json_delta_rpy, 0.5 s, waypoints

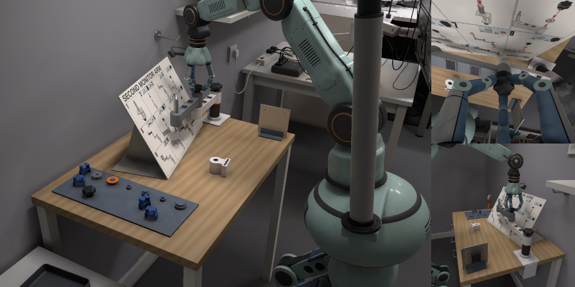R 537 -175 984, 0 -1 -100, -18 -98 1, 29, tips 0 -21 145, 20 11 146, -21 13 145. Base. Camera -130 1076 1529, 37 -80 -48, -90 -44 5

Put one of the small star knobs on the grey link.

{"arm": {"position": {"x": -1.6, "y": -1.3, "z": -1.1}, "rotation": {"roll": 0.4, "pitch": -1.0, "yaw": -60.3}, "grip": 0.10, "thumb": {"thumb_x": 0.0, "thumb_y": 21.6, "thumb_z": -11.2}, "index": {"index_x": -34.9, "index_y": -11.8, "index_z": -22.5}, "middle": {"middle_x": 33.5, "middle_y": -17.0, "middle_z": -22.7}}}
